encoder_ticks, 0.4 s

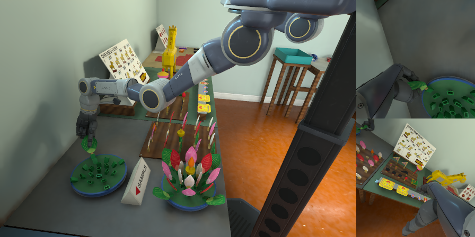R joints 0 105 98 110 -74 -103 -133, 362 -400 329, 0 0 -100, 91 42 0, 96, tips 15 -12 123, 21 106 124, 4 106 125, -13 107 122, -28 104 102. L joints 19 53 -5 25 -11 -73 -41, 549 438 63, -53 48 -70, -72 19 67, 4, tips 15 -36 124, 24 -55 125, 6 -56 125, -10 -40 63, -21 -40 57. Torso joints 634. Base. Camera -132 666 604, 57 -63 -53, -72 -69 5
2047,3243,3167,3303,1203,879,537,96,15,-12,123,21,106,124,4,106,125,-13,107,122,-28,104,102,2268,2656,1992,2331,1923,1213,1585,4,15,-36,124,24,-55,125,6,-56,125,-10,-40,63,-21,-40,57,634,0,0,2048

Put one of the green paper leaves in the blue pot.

2047,3243,3167,3303,1203,879,537,96,15,-12,123,21,106,124,4,106,125,-13,107,122,-28,104,102,2273,2640,1991,2348,1922,1212,1582,0,15,-39,123,23,-54,125,6,-56,125,-10,-40,62,-21,-40,57,634,0,0,2048
